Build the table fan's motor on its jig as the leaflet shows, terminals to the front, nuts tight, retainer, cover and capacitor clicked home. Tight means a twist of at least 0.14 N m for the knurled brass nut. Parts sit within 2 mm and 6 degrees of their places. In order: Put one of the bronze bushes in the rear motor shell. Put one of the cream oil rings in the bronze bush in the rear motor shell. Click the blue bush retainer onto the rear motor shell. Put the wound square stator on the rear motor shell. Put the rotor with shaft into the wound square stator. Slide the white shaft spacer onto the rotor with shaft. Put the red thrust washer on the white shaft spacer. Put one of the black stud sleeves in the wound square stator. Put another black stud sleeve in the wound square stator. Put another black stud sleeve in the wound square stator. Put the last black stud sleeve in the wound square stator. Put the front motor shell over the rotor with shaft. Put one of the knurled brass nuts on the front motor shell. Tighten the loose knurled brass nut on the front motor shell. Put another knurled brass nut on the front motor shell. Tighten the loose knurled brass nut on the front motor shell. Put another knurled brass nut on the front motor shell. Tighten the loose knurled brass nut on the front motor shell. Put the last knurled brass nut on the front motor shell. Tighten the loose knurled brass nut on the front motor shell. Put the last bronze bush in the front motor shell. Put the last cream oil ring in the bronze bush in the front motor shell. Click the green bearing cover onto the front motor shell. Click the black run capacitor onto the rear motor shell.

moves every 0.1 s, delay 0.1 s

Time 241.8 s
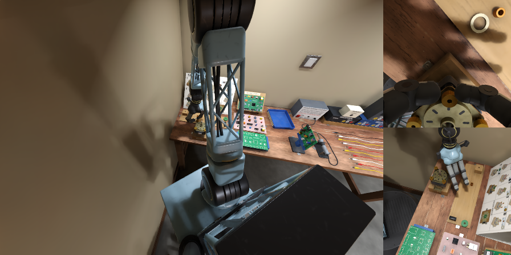C553 R507680402500600500584500554016t500480657i530619662m500519660r470624657e511516337

R506500482t500498500m500499500
R505501480
R505501485m500494498
R510501497m500494498
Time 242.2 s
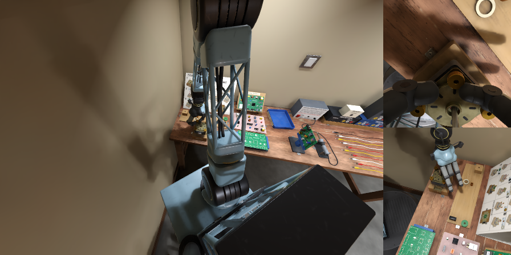C553 R509680395500600500584500554021t500478657i530619662m500523661r470624657e513513333

R513500508
R508500514m500499500
R500500516m500501500
R495500516
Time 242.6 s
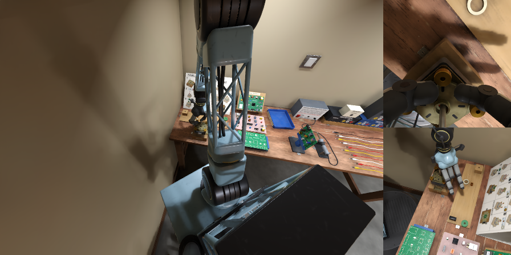C553 R512680398500600499584500554018t500477658i530619662m500518660r470624657e514514335

R494500519t500502500
R496501520t500504499
R496501516t500506499
R491501504t500507498
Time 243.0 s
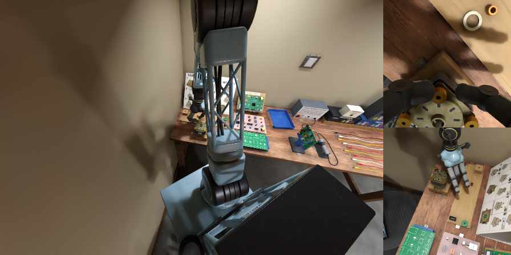C553 R510680405500600500584500554022t500474659i530619662m500519660r470624657e513516338

R488500492t500505499
R492500486t500501500
R500500485t500499500
R505500484
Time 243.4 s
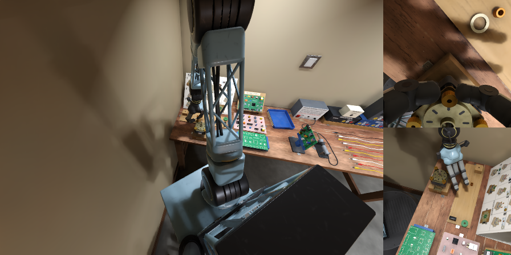C553 R507680402500600500584500554016t500480658i530619662m500519660r470624657e511516337

R506500481m500499500
R504500480
R505500485m500494499
R511501497m500493498
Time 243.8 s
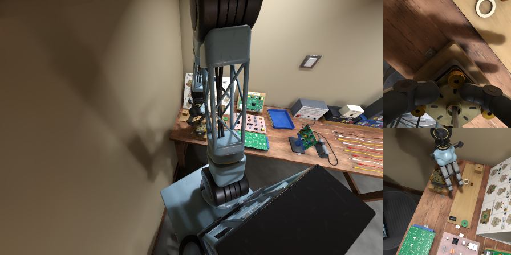C553 R509680395500600500584500554021t500479658i530619662m500523661r470624657e512513333

R513501508m500496499
R508500514m500500499
R501500513m500501500
hold
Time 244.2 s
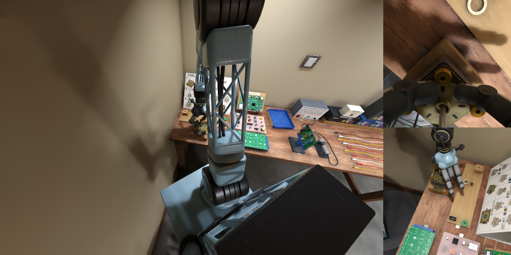C553 R513680398500600499584500554017t500478658i530619662m500518660r470625657e514514334

Rt500501500
hold
Rt500503500
R499500506
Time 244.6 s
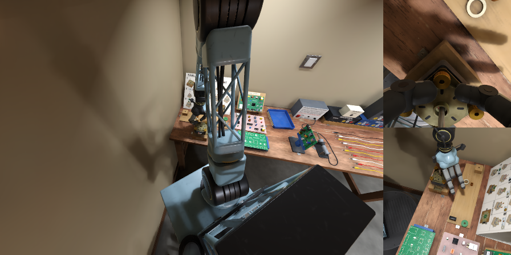C553 R512680398500600500584500554020t500476658i530619662m500519660r470625657e514514335

R496500512t500504499
R495501517
R497501520t500506498
R496501516t500507498
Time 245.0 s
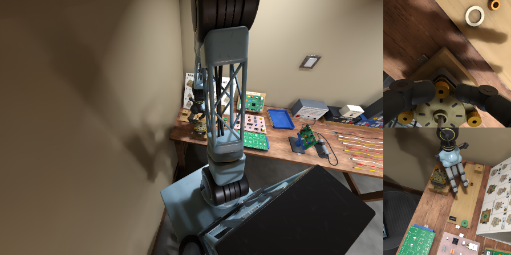C553 R510680403500600499584500554021t500474659i530619662m500519660r470625657e513515337

R491502505t500508497
R488500492t500504498
R492499485t500499500
R500499484
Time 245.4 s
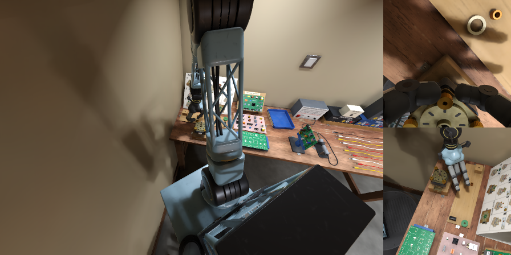C553 R507680403500600500584500554015t500481657i530619662m500519660r470625657e511516338

R505500484
R506501482
R504501480t500499500
R505501485m500495499
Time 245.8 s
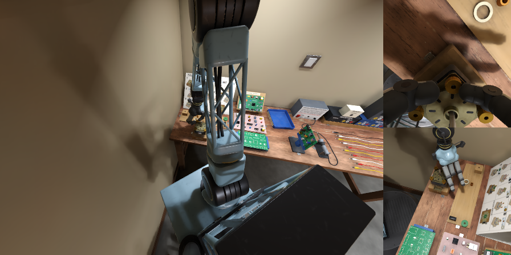C553 R509680397500600500584500554022t500479658i530619662m500524661r470625657e512514334

R511501497m500493498
R513500508m500496499
R508500514m500499500e507503509
R499500516m500501500e503504510
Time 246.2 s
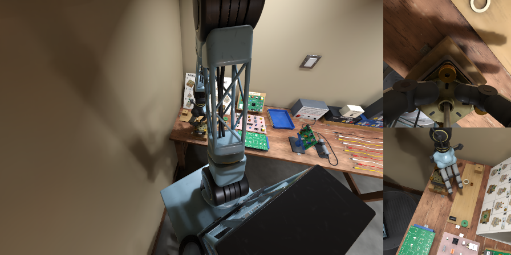C553 R512680396500600500584500554016t500479658i530619662m500518660r470625657e513513333

R495500516e498505510
R494500520e496506510
R497501520t500504499e496506511
R496502516
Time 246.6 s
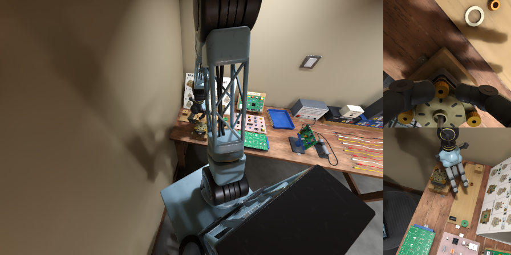C553 R510680403500600499584500554022t500474659i530619662m500519660r470625657e514515337

R491502504t500507498
R487500492
R492499485t500501500
R500500484t500499500
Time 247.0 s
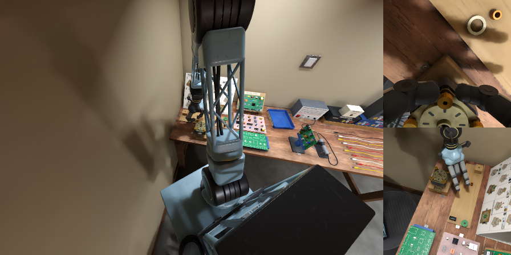C553 R507680403500600500584500554016t500480658i530619662m500519660r470625657e512516339

R505500484
R506500482
R504501480
R505501485m500494499
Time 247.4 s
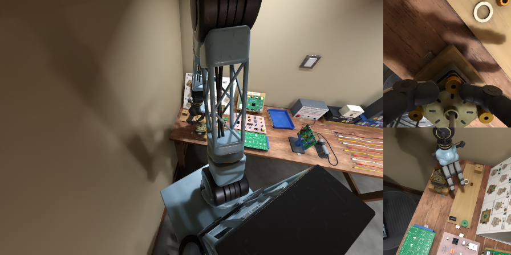C553 R509680397500600500584500554022t500478658i530619662m500524661r470625657e513514334

R511501496m500493498
R513500508m500496499
R508500514m500500499
R500500516m500501500
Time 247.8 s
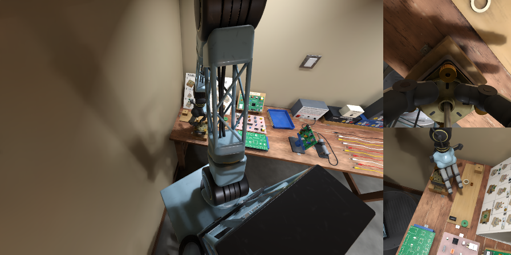C553 R512680396500600500584500554016t500478658i530619662m500518660r470625657e514513334

R495500516
R494500520
R496501521t500504499
R496502516
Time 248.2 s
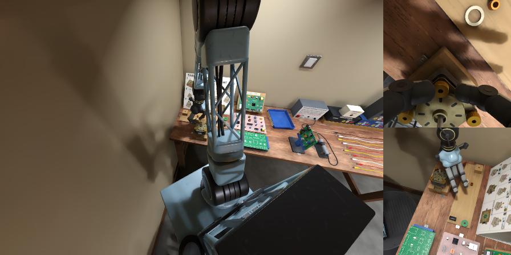C553 R510680403500600499584500554022t500474659i530619662m500519660r470625657e514515337

R491502504t500507498
R487500492t500504499
R492499485t500501500
R500499485t500499500
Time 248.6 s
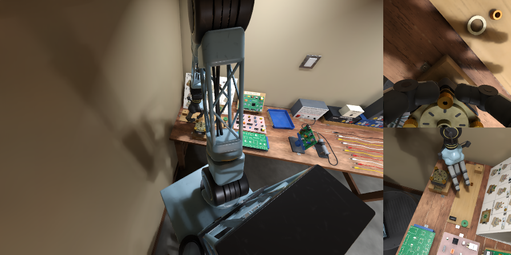C553 R507680403500600500584500554016t500479658i530619662m500519660r470625657e512516339

R506500484
R506500482
R504501480
R505501485m500495499
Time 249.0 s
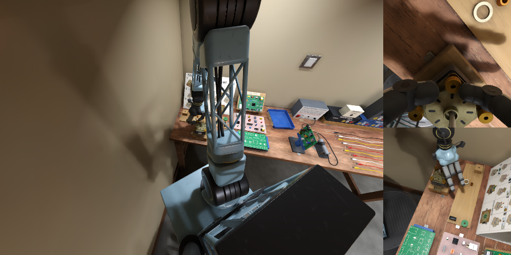C553 R508680397500600500584500554022t500478658i530619662m500524661r470625657e512514334

R511501496m500494498
R514500505
Rm500499500
Rm500501500
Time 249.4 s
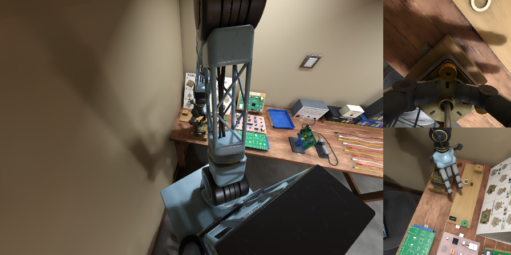C553 R513680395500600500584500554017t500478658i530619662m500519660r470625657e514513333

hold
hold
R500500507
R498500513
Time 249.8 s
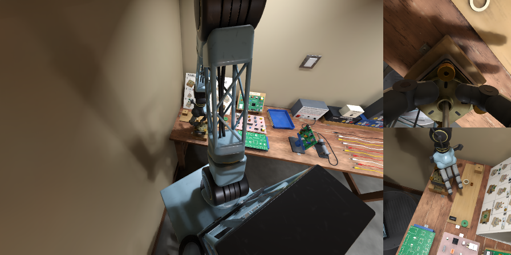C553 R513680396500600500584500554018t500478658i530619662m500520660r470625657e514513334

R496500517
R494500518
R496501520t500503499
R497501519t500505499
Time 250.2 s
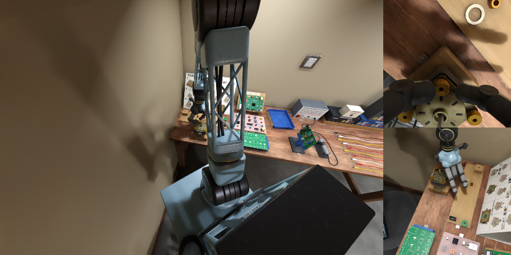C553 R511680402500600499584500554022t500474659i530619662m500520660r470625657e513515337

R493501510
R488501497t500506498
R490500487t500501499
R497499484
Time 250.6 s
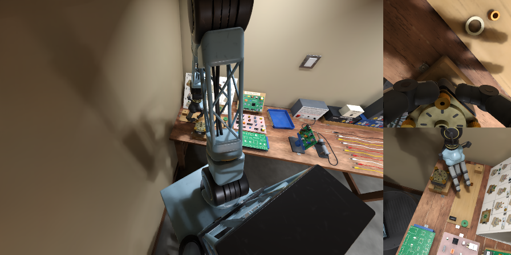C553 R507680404500600499584500554017t500479658i530619662m500520660r470625657e511516339

R504499484t500499500
R506500483
R505501481m500497499
R504501482m500495499
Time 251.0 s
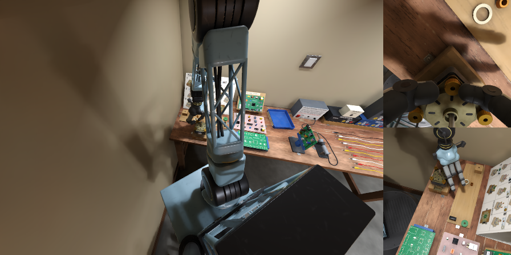C553 R508680397500600500584500554022t500479658i530619662m500524661r470625657e512514335

R508501492
R513500504m500495498
R511500512m500499500
R503500515
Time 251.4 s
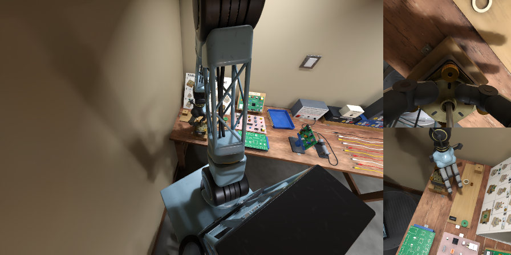C553 R512680396500600500584500554017t500478657i530619662m500519660r470625657e514513333

R496500516
R494500519m500501500
R496501521
R497501519t500505499
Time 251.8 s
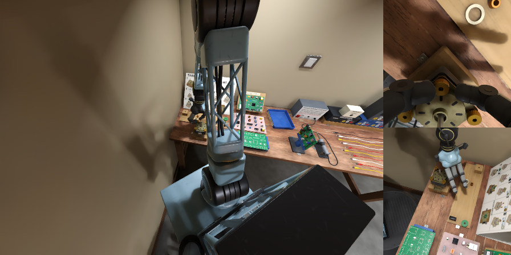C553 R511680402500600499584500554022t500474659i530619662m500519660r470625657e513515337

R493501509t500507498
R487500497
R489500487t500501499
R497500484t500499500
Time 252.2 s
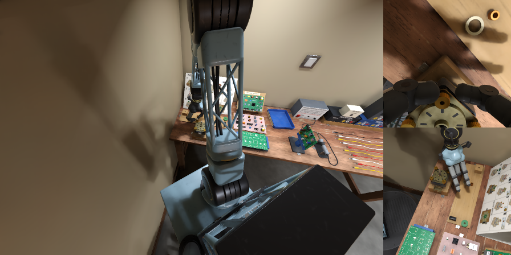C553 R507680404500600500584500554017t500479658i530619662m500520660r470625657e511516339

R504500484
R506499483
R505500481m500497499
R504501481m500495499
